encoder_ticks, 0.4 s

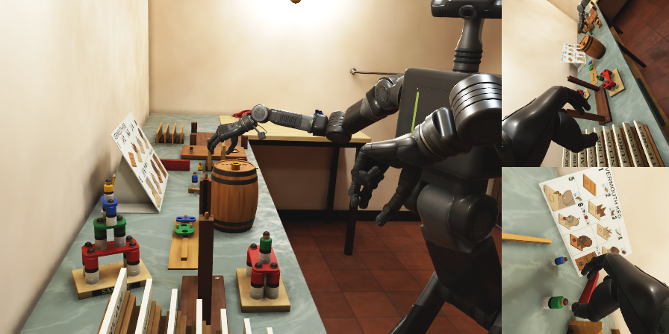R joints -9 57 35 66 65 -44 -53, 358 -784 138, 15 -47 -87, 99 2 17, 54, tips 15 13 124, 24 81 125, 7 82 126, -10 40 66, -21 39 59. L joints 70 58 -44 75 111 -87 -80, 517 341 344, 34 -11 -93, 3 99 -11, 42, tips 15 -18 125, 24 -75 125, 6 -76 126, -10 -40 66, -21 -40 59. Torso joints 388. Base. Camera 976 889 602, -39 -87 -28, -92 40 5
1943,2697,2450,2801,2784,1551,1445,54,15,13,124,24,81,125,7,82,126,-10,40,66,-21,39,59,2849,2707,1543,2905,3311,1055,1133,42,15,-18,125,24,-75,125,6,-76,126,-10,-40,66,-21,-40,59,388,0,0,2048

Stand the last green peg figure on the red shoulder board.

2054,2697,2365,2643,2760,1627,1422,54,15,13,124,24,81,125,7,82,126,-10,40,66,-21,39,59,2849,2707,1542,2905,3311,1055,1133,43,15,-17,125,24,-75,125,6,-76,126,-10,-40,66,-21,-40,60,388,0,0,2048
